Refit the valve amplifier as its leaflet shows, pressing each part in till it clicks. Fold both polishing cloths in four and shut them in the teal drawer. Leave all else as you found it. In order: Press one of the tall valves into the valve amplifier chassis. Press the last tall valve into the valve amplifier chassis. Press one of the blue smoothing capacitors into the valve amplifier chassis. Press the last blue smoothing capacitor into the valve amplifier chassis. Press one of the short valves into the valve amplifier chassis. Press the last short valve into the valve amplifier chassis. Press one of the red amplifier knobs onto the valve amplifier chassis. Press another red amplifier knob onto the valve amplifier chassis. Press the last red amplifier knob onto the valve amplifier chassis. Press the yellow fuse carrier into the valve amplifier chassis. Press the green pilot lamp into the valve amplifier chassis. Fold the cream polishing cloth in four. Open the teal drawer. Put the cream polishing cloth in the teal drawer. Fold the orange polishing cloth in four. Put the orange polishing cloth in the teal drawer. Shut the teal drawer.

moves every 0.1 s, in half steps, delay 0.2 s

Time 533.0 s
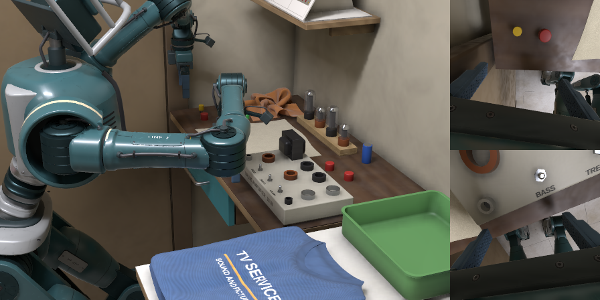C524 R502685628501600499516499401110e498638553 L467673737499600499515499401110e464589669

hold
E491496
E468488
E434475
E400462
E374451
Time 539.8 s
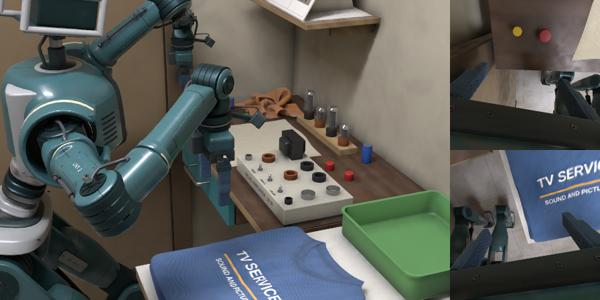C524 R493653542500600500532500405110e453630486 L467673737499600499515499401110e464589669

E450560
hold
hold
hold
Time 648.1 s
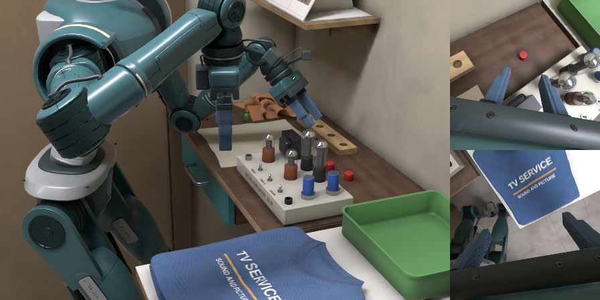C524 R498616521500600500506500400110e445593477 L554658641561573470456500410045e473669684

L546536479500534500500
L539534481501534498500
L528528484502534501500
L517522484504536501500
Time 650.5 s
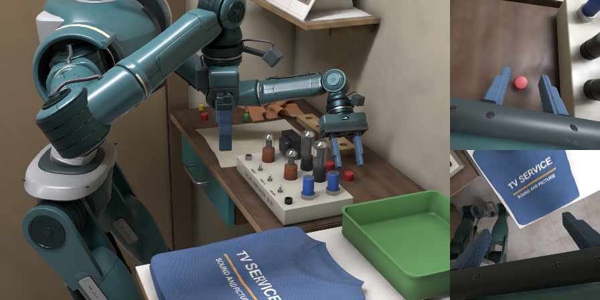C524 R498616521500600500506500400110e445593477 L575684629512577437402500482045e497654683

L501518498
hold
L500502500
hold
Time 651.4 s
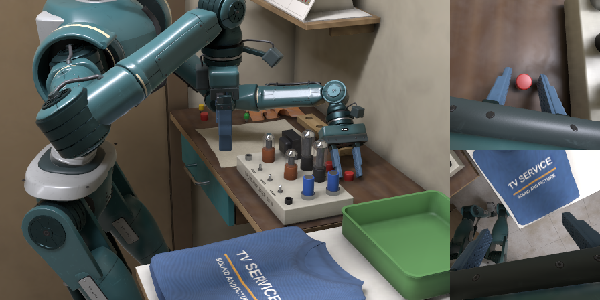C524 R498616521500600500506500400110e445593477 L575690628512577437402500482036e496655681

hold
hold
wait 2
L502482501
L500462500
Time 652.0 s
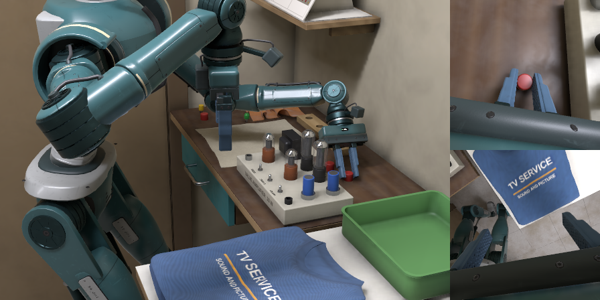C524 R498616521500600500506500400110e445593477 L575690628512577437402500482023e496655681

L501440498500498500500
L499430491500496500500
L499426477500486500500
L499434464498474499500
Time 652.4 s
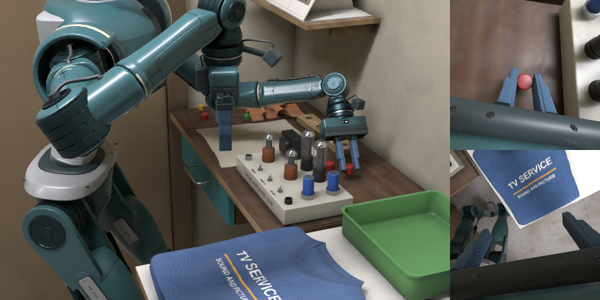C524 R498616521500600500506500400110e445593477 L575684628512577437402500481023e497654682

L497436455498468499500
L496438453498468499500
L492442451498468499500e500508466
L485444454498468499500
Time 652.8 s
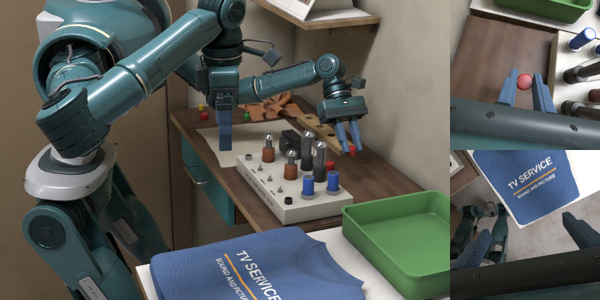C524 R498616521500600500506500400110e445593477 L575670623521576439405500469023e497654681

L475446452498466499500
L469446453500468500500
L464450453500468500500
L463452457500468500500
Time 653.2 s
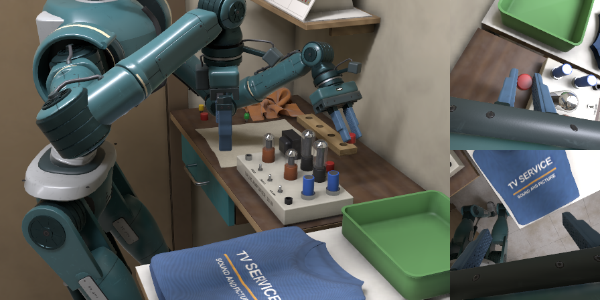C524 R498616521500600500506500400110e445593477 L571657612536575445417500445023e497655674

L451470462500466500500
L439488467500468500500
L430502468500468500500
L429508472500468500500
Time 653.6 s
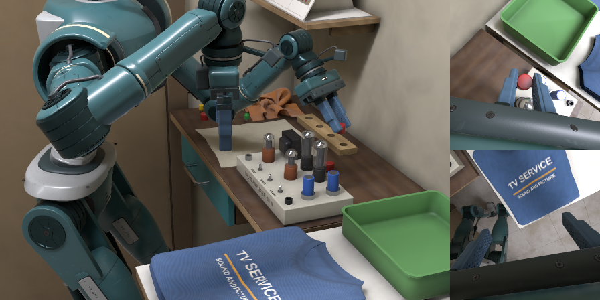C524 R498616521500600500506500400110e445593477 L563647603548575456432500426023e496656666

L430518476499468502500
L433530481501470503500
L436540484501470503500
L438548489502470501500
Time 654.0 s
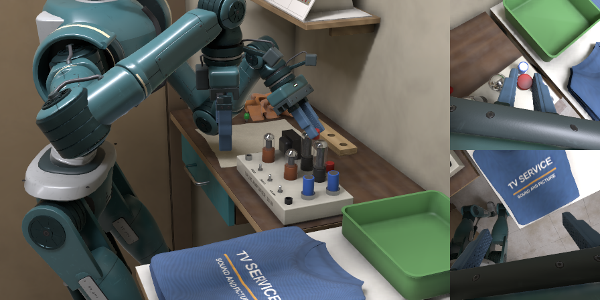C524 R498616521500600500506500400110e445593477 L548649597557575468452500413023e489662659

L440554490500470500500
L444556491499472502500
L462548495499482502500
L482540497
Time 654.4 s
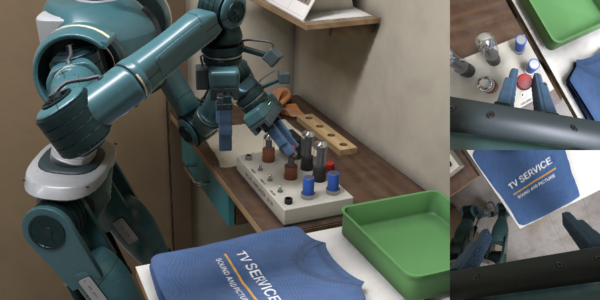C524 R498616521500600500506500400110e445593477 L536657595562576480469500405023e479668656

L496524499
hold
hold
hold
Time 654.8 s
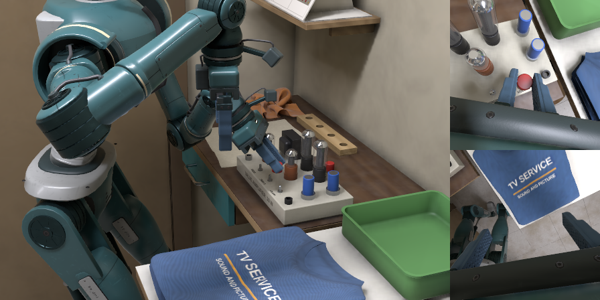C524 R498616521500600500506500400110e445593477 L530667594563577487480499402023e473671656

L502506501
L504510499
L506518500
L506522500
L504520499
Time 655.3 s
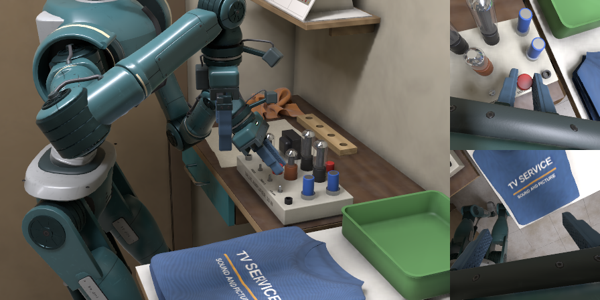C524 R498616521500600500506500400110e445593477 L530667594563577487480499402023e472671657

L505512497
L503506499
hold
hold
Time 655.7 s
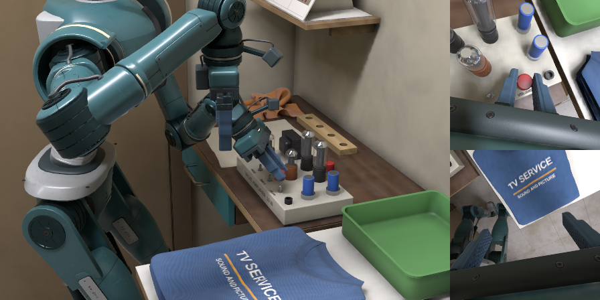C524 R498616521500600500506500400110e445593477 L531671594563577487480499402023e471671658

hold
L500504500
L501506498
L500510500
L500514500
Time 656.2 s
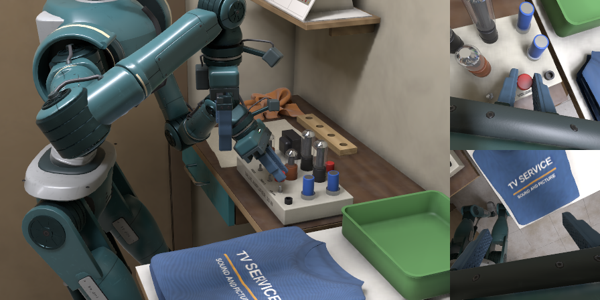C524 R498616521500600500506500400110e445593477 L531672594563577487480499402023e471671659

L500516500
L500516500
L500512500
L500508500
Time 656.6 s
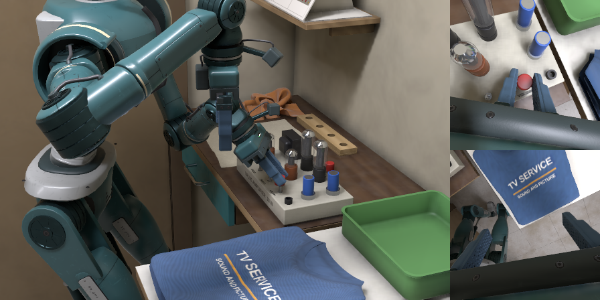C524 R498616521500600500506500400110e445593477 L532675594563577487480499402023e470672659

L498506499
hold
hold
L498502499
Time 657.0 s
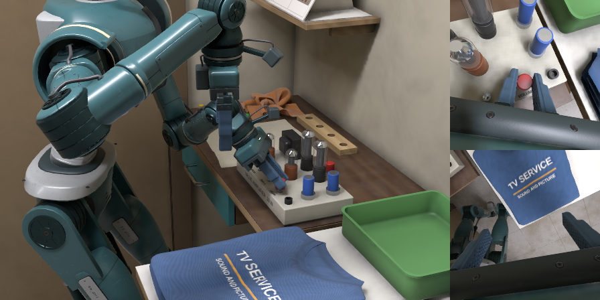C524 R498616521500600500506500400110e445593477 L532677594563576487480499402023e469672660

L498506499
L498510499
L498512499501500503500
L498512499
L498510499
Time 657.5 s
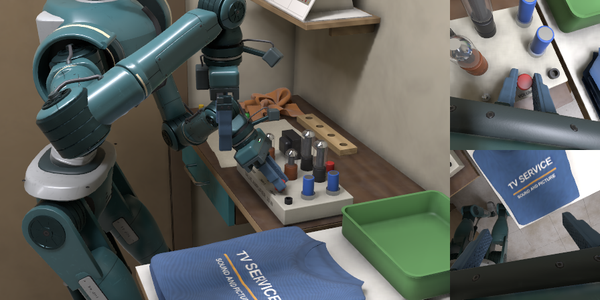C524 R498616521500600500506500400110e445593477 L532678594563576487480500402023e469672660

L498514499
L498516499501500504500
hold
hold
